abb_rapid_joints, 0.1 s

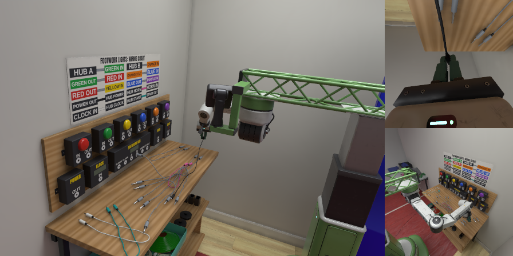R joints 95 88 -93 95 -118 81 -102, 690 -446 136, 11 -43 -90, 97 26 0, 11. Torso joints 421. Base. Camera 210 1095 753, 32 -89 -33, -92 -37 9
MoveAbsJ [94.5,87.7,-93.5,94.8,-118.5,80.9,-101.6], vmax, fine, tool0;
g_MoveTo 11.1;
Set_torso [421.3];
Set_base [0.0,0.0,0.0];

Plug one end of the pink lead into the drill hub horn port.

MoveAbsJ [93.7,84.4,-96.0,87.8,-120.4,76.5,-104.3], vmax, fine, tool0;
g_MoveTo 0.1;
